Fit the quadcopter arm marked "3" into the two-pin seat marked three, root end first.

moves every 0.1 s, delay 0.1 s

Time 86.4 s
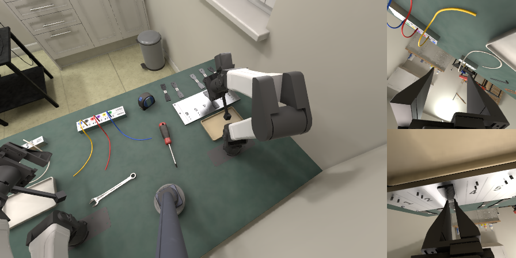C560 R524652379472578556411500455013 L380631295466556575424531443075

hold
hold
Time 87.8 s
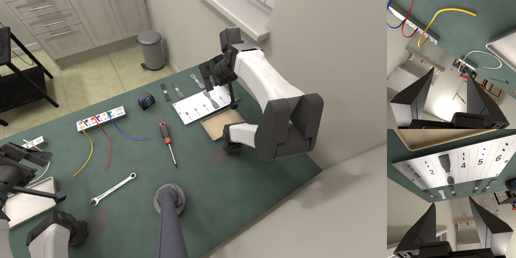C560 R525629376472578556411501455075 L380631295466556575424531443075

hold
hold
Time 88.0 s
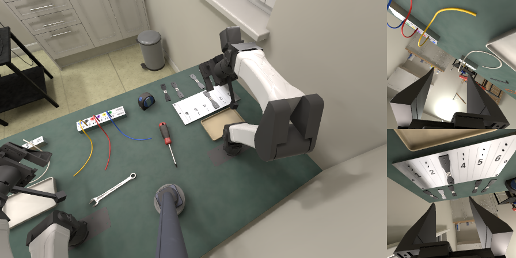C560 R525629376472578557411501455075 L380631295466556575424531443075

hold
hold
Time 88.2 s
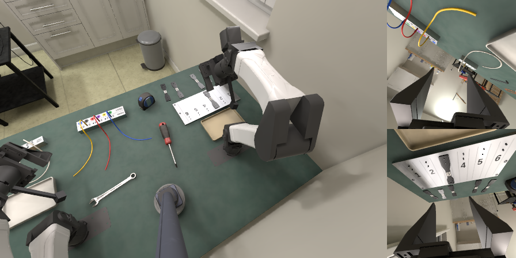C560 R525629376472578557411501455075 L380631295466556575424531443075

hold
hold
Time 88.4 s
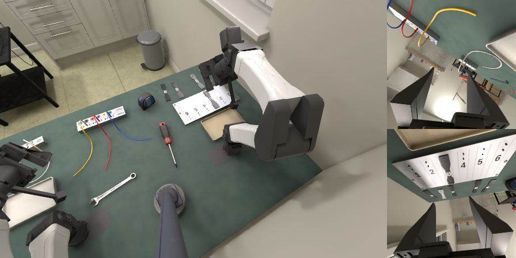C560 R525629376472578557411501455075 L380631295466556575424531443075

hold
hold
